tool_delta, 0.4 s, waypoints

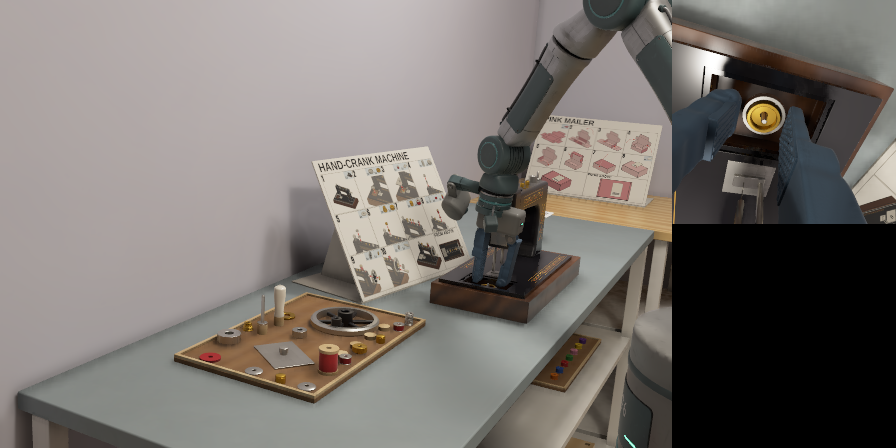R 312 456 1560, -7 99 9, -86 -10 49, 36. Base. Camera 521, 1 23 97, 100 -5 0

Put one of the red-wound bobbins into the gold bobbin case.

R498507442500501500500 B500500500
